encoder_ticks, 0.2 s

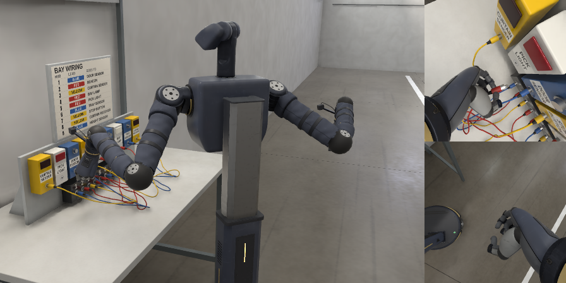R joints -60 27 83 118 76 -103 3, 61 -544 208, -36 41 -84, 70 -47 -53, 11, tips 17 29 106, 18 65 108, 7 43 74, -10 41 66, -22 39 59. L joints -48 27 56 132 46 -86 129, 252 522 162, 71 -18 -68, 45 -62 64, 2, tips 19 -35 105, 19 -58 107, 7 -45 63, -10 -43 55, -22 -42 51. Torso joints 831. Base. Camera -1438 679 803, 88 -37 -29, -38 -92 2
1368,2351,2993,3388,2910,872,2082,11,17,29,106,18,65,108,7,43,74,-10,41,66,-22,39,59,1502,2358,2681,3550,2577,1072,3510,2,19,-35,105,19,-58,107,7,-45,63,-10,-43,55,-22,-42,51,831,0,0,2048

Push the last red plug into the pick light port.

1367,2350,2993,3388,2910,871,2082,11,18,28,106,18,65,108,7,43,74,-10,41,66,-22,39,59,1518,2381,2653,3518,2500,1060,3574,0,21,-52,96,22,-40,95,7,-45,63,-10,-43,55,-21,-42,51,831,0,0,2048
